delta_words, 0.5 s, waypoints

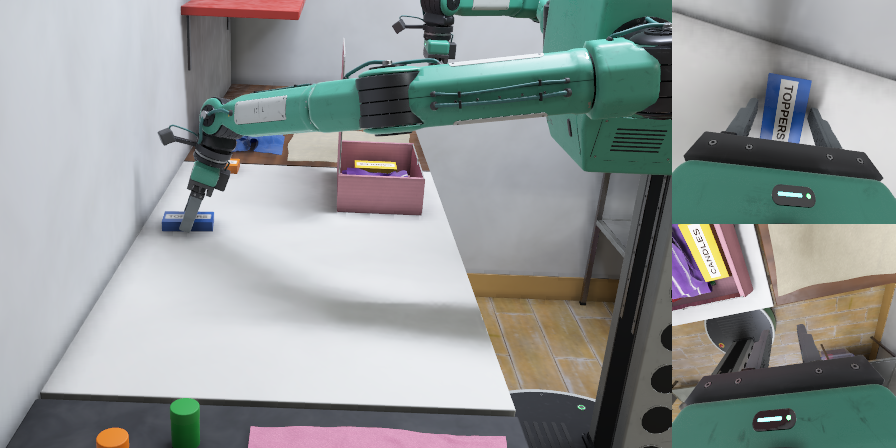R 245 379 1793, 0 100 0, 2 0 100, 36. L -260 552 1358, -35 94 -4, -9 0 100, 71. Base. Camera 570, 2 38 93, 100 -4 0

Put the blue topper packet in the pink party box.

R right 0 L right 0 tipaway 0 close 9 B500500500
